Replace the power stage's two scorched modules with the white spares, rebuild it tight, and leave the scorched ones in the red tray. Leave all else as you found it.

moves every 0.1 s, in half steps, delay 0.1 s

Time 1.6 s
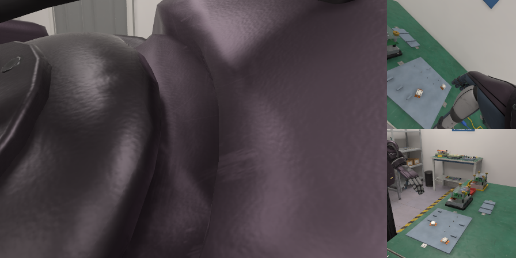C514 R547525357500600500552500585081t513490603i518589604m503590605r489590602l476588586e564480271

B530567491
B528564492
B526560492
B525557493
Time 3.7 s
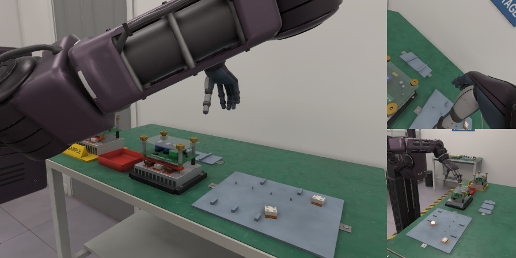C514 R515525406500600500557500582081t513490603i518589604m503590605r489590602l476588586e525480322

R446518510
R435522512
R430524512500498500500
R433526511
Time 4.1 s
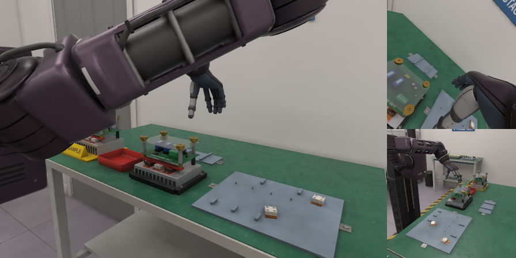C514 R505529407500600500557500583081t513490603i518589604m503590605r489590602l476588586e524478327

R441522509e486486540
R452516506
R470508503
R487504502
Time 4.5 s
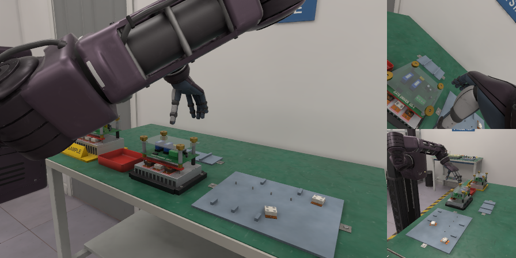C514 R495533409500600500556500583081t513490603i518589604m503590605r489590602l476588586e521476335

hold
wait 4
R496498500
hold
hold
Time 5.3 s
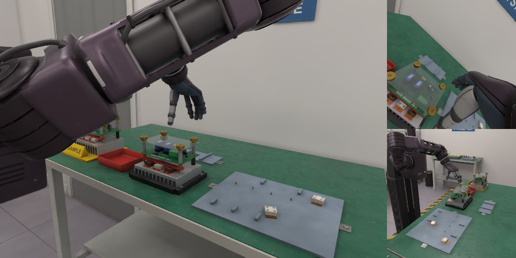C514 R494533409500600500556500583081t513490603i518589604m503590605r489590602l476588586e521476336

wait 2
Rr500499500
Ri501500500m501500500r500483501l501493503
Ri502500500r501456489l503469505
Rm502500500r502448464l506449488
